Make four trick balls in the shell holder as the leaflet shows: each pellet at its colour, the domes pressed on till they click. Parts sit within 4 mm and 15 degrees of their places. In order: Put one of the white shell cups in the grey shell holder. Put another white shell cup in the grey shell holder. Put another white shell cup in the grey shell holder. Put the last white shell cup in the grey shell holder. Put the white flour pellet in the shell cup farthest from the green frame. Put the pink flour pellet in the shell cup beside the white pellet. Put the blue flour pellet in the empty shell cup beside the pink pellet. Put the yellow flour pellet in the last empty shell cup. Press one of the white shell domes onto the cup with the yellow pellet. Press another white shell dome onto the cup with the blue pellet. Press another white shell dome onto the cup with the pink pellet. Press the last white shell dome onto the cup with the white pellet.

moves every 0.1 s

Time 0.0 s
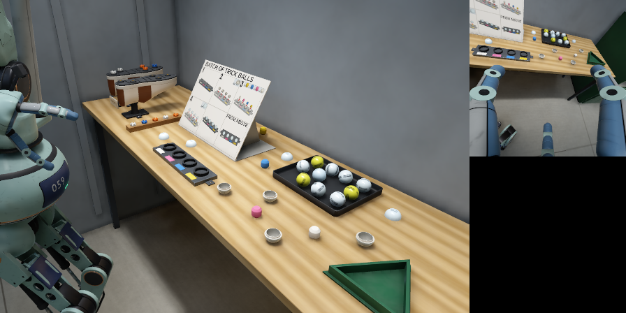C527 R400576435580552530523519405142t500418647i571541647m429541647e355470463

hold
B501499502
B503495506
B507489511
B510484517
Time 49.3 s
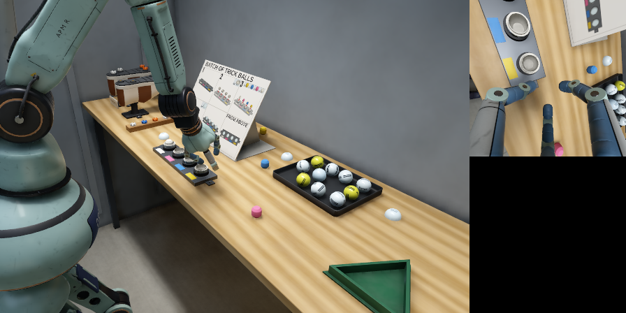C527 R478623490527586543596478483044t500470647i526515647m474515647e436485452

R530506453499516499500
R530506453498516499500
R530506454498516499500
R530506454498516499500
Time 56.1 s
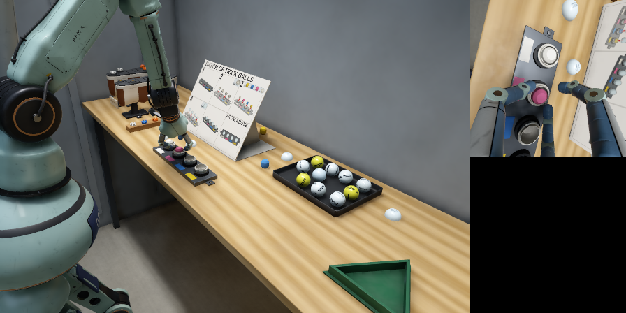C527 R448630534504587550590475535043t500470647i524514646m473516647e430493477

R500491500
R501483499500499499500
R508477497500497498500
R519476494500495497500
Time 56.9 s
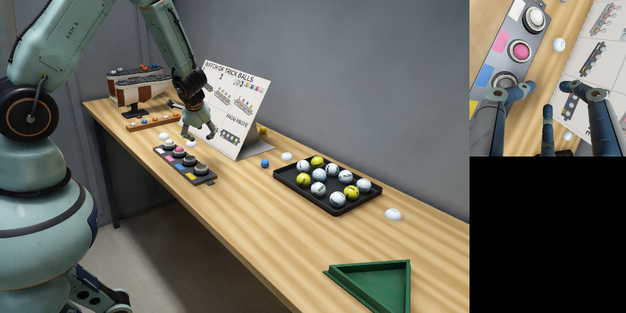C527 R470618528503586552578466552045t500470647i526515646m473516647e433489466

R552502486499486496500
R552504485499485497500
R552506486498484498500
R552507487497484499500
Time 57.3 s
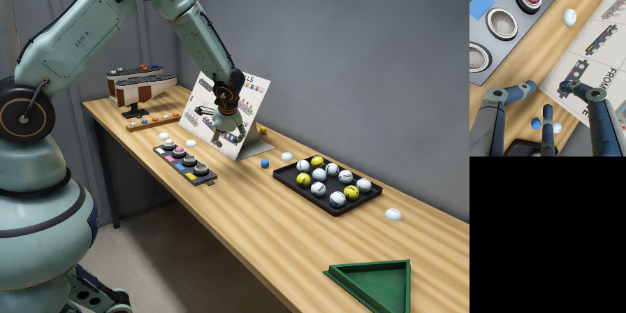C527 R492620522494587550563465569045t500470647i526515646m473516647e445497463

R552508489495484501500
R551509490494484502500
R549511493493484502500
R546511497493485503500
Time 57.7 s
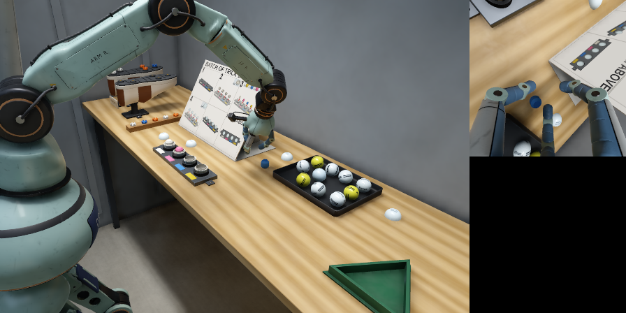C527 R513624518479590538545474585045t500469647i526515646m473516647e459515464

R537508500494488502500
R526506501496492501500
R513503502498496500500
R504501501
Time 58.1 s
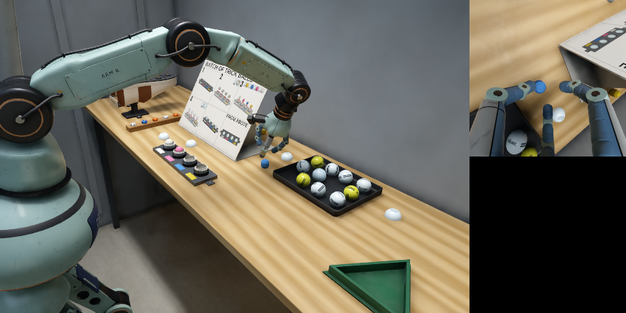C527 R522627518473591531537480591045t500470647i526515646m473516647e467533466

hold
hold
R499507503
R497515504
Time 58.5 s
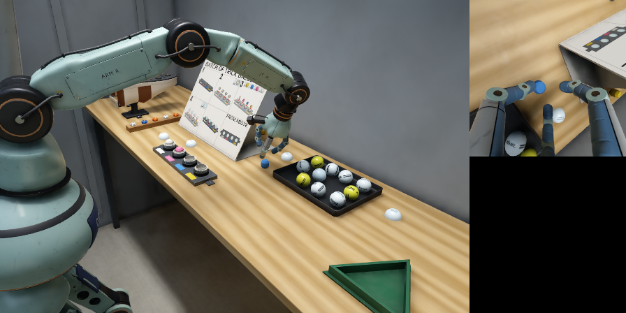C527 R522627518474591531537480591045t500470647i526515646m473516647e467533466

R496520504
R497520503
R498515502
R500510501t500506499i495497500m506496499
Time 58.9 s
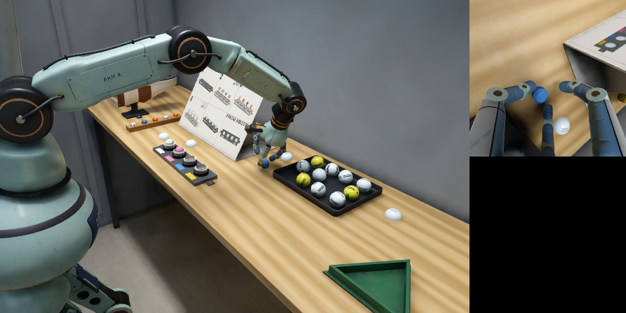C527 R521636520474591531537480591045t500470647i526515646m474515647e468537468

R500506501i491495500m509494499
R500503500t500506500i496497500m505497500
R500501500t500504500i496497500m504498500
Rt500499500i500499500m501500500
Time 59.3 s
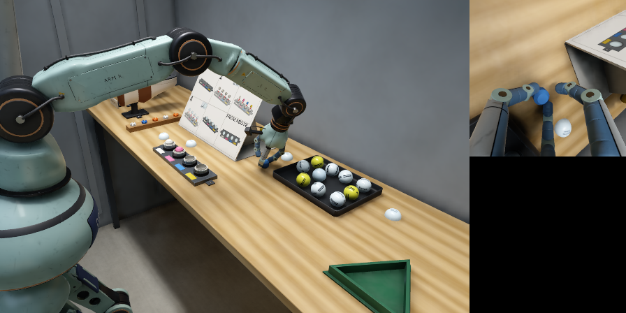C527 R521637520474591531537480591031t500476647i520511647m480512647e468538468

Rt500502499i495497498m505497498
Rt500504498i493496497m507495497
R500499500t500505498m506495497
R500493500t500506498
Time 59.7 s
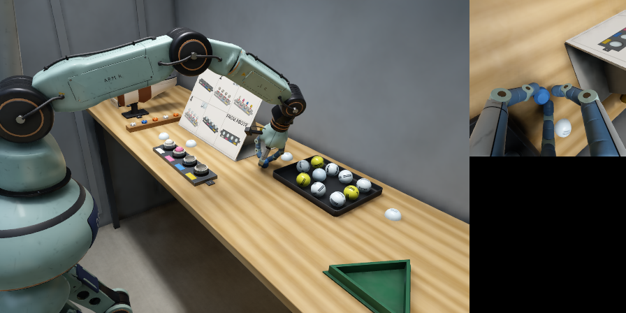C527 R521637520474591531537480591024t500476646i513507644m483512646e468538468

R499485500
R493475499502504498500
R484470499505508497500m503494498
R473471497507512496500
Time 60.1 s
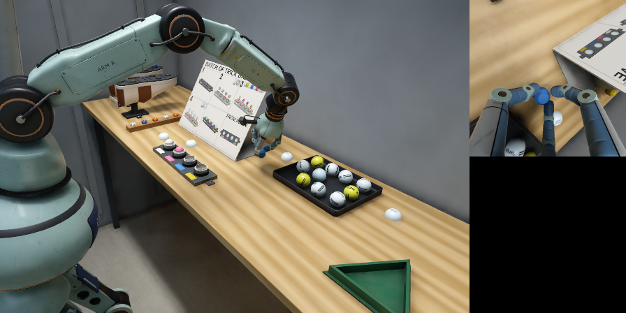C527 R516626520480590538543474586023t500477646i512507644m483512646e464525466

R465478496508515495500
R460484496507517496500
R455488495505518498500m502493498
R451492494502518500500
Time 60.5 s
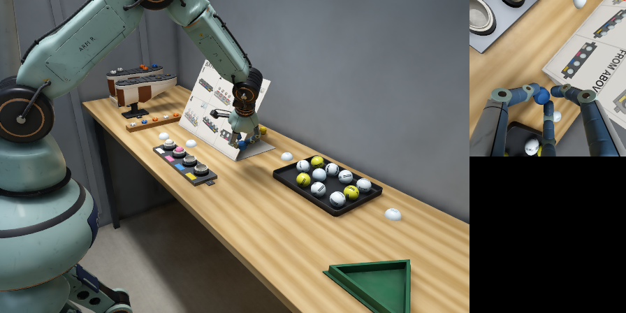C527 R499619518497587549562464569023t500477646i512507644m483511646e451502461

R447494493500518501500
R444496492499518504500
R443498490497517506500
R446500490496515507500
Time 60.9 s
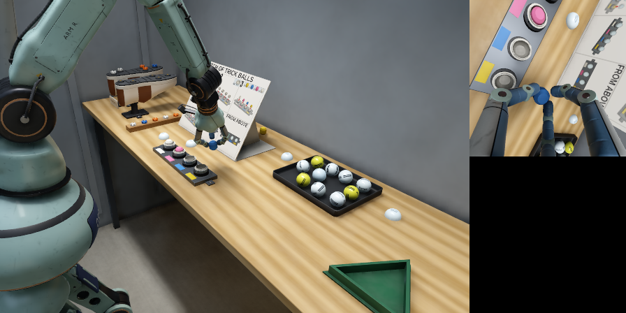C527 R479618515504588547578468553023t500477646i512507644m482511646e437489460

R448501490496514508500
R456502491496512507500
R466502493497509505500
R481501496498505503500
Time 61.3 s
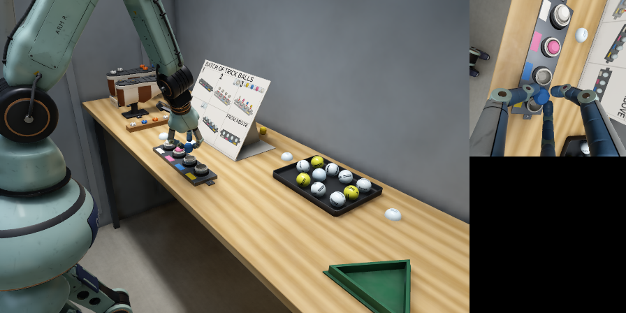C527 R458618511505591541590478539023t500477646i512507644m482511646e428483460

R494501498
R500501500500500501500
R500501500
hold
hold
